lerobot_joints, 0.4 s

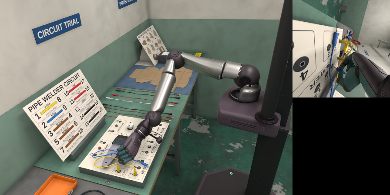R joints -4 83 61 94 3 -20 -145, 473 512 849, 73 42 -54, -50 87 0, 0, tips 18 35 107, 19 55 108, 7 45 64, -10 43 57, -22 41 51. Torso joints 684. Base. Camera -59 1083 1591, 46 -73 -50, -86 -50 -7
{"j1.pos": -3.9, "j2.pos": 82.5, "j3.pos": 61.4, "j4.pos": 93.7, "j5.pos": 2.7, "j6.pos": -19.9, "j7.pos": -144.6, "grip.pos": 0, "thumb_x.pos": 17.7, "thumb_y.pos": 35.0, "thumb_z.pos": 106.5, "index_x.pos": 18.6, "index_y.pos": 55.3, "index_z.pos": 108.4, "middle_x.pos": 6.7, "middle_y.pos": 45.1, "middle_z.pos": 64.1, "ring_x.pos": -9.9, "ring_y.pos": 43.0, "ring_z.pos": 57.3, "little_x.pos": -22.0, "little_y.pos": 41.3, "little_z.pos": 51.5, "t1.pos": 683.9, "forward.pos": 0.0, "left.pos": 0.0, "turn_left.pos": 0.0}

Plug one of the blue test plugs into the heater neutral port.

{"j1.pos": -3.2, "j2.pos": 83.9, "j3.pos": 62.2, "j4.pos": 94.5, "j5.pos": 3.3, "j6.pos": -20.8, "j7.pos": -146.9, "grip.pos": 0, "thumb_x.pos": 17.9, "thumb_y.pos": 40.2, "thumb_z.pos": 104.1, "index_x.pos": 19.6, "index_y.pos": 49.7, "index_z.pos": 105.3, "middle_x.pos": 6.6, "middle_y.pos": 44.8, "middle_z.pos": 63.8, "ring_x.pos": -10.0, "ring_y.pos": 43.0, "ring_z.pos": 57.4, "little_x.pos": -21.4, "little_y.pos": 41.5, "little_z.pos": 52.2, "t1.pos": 682.4, "forward.pos": 0.0, "left.pos": -0.1, "turn_left.pos": 0.0}
